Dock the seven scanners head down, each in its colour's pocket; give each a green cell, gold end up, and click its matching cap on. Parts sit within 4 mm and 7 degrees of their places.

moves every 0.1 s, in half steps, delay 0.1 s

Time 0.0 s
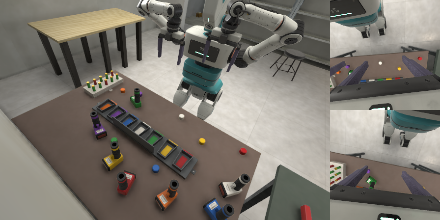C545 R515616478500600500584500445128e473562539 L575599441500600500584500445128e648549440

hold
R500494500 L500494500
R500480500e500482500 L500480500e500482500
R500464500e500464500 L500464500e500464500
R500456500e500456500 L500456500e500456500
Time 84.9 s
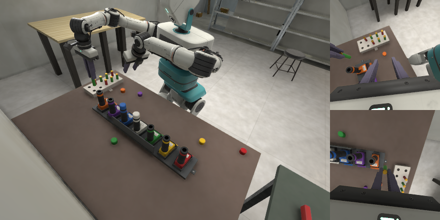C545 R412630435500600500420500560017e429573506 L457627464464582545578500562050e536567384

R537498451 L502512574515500510500e479494516
R523506471 L500508545508500506500
hold
R501502498 L499502502502500501500
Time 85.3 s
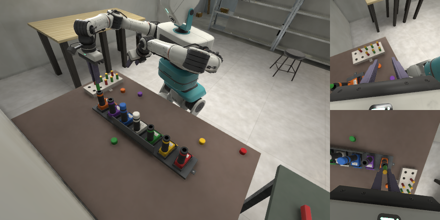C545 R419630426500600501420499560017e433573499 L458628478459575552579500562050e533566386

hold
hold
L500500500
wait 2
R499500502
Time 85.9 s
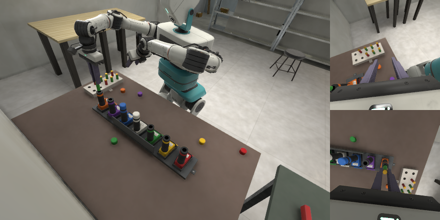C545 R420630426500600500420500560017e432573499 L457628478459575552579500562050e533566386

hold
hold
hold
R501506498499500497500
R499512497497500496500
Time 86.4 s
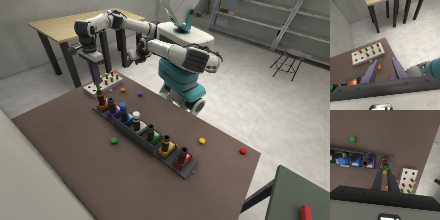C545 R420630426500600500420500560017e432574500 L458628478459575552579500562050e533566386

R499518497
R500520500
hold
R500504500
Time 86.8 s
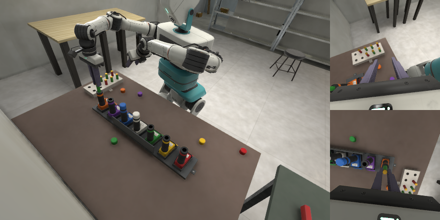C545 R419634426501600499420502560017e431575500 L457628478459575552579500562050e533566386

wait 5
R501498498
hold
hold
R500500500
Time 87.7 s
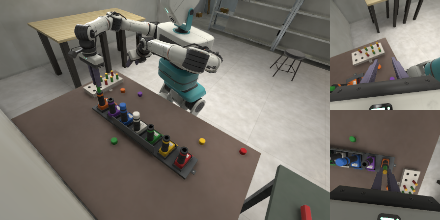C545 R420634426501600499420501560017e431575500 L457628478459575552579500562050e533566386

hold
R500516500
R500544500
R500556500
R500544500
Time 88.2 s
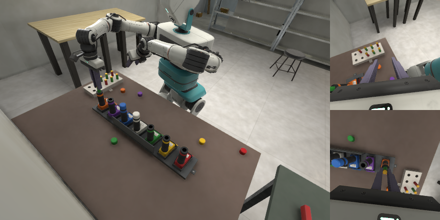C545 R420640426501600499420501560017e430578500 L458628478459575552579500562050e533566386

R500524500
R500508500
hold
hold
R500500500500500500519 L500500500500500500486
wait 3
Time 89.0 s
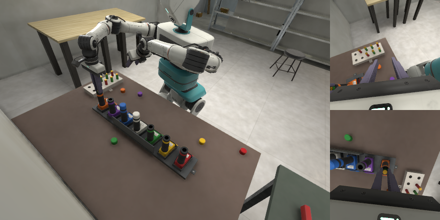C545 R420645426501600499420501560017e429580501 L458628478459575552579500562050e533566386

hold
hold
R500488500 L489504504
R499464502502500501500 L470508512
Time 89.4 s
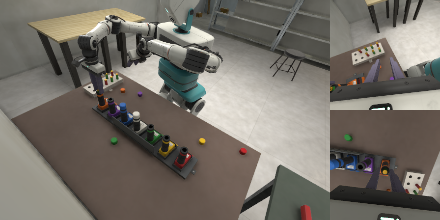C545 R420645426501600499420501560036e429580501 L457628478459575552579500562036e533566386

R490454511501500503500 L448520519
R477466529498500504500 L431536527
R459478551496500505500 L425550530
R443478568494500504500 L426556529
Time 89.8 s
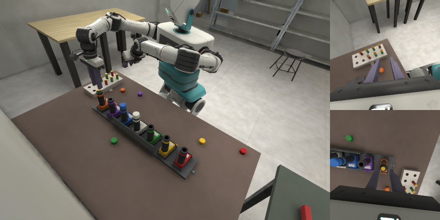C545 R416637430499600498420500560036e427576507 L445635483459575552579500561036e520572394

R437474578493500505500 L430558526
R436472582493500505500 L430560526
R434472581493500505500 L429560528
R434476581493500505500 L430562526
